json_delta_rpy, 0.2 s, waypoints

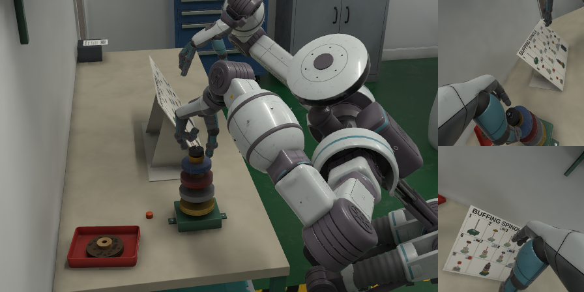R 590 -119 287, 0 0 -100, 100 0 0, 119, tips 21 -14 152, 30 130 154, 6 130 154. L 572 285 230, 0 0 -100, -90 43 0, 35, tips 21 -20 153, 21 -96 154, 9 -54 92. Camera 388 1635 961, 8 -88 -47, -100 -9 0

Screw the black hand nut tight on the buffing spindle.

{"right": {"position": {"x": 0.1, "y": 0.1, "z": -0.1}, "thumb": {"thumb_x": 0.0, "thumb_y": 0.1, "thumb_z": 0.0}, "index": {"index_x": 0.0, "index_y": -0.1, "index_z": 0.0}, "middle": {"middle_x": 0.0, "middle_y": -0.1, "middle_z": 0.0}}, "left": {"position": {"x": 1.0, "y": 0.4, "z": -2.0}, "grip": 0.26, "thumb": {"thumb_x": 0.0, "thumb_y": -5.0, "thumb_z": 0.0}, "index": {"index_x": 0.0, "index_y": 4.0, "index_z": 1.0}, "middle": {"middle_x": 0.0, "middle_y": 0.0, "middle_z": 0.1}}}
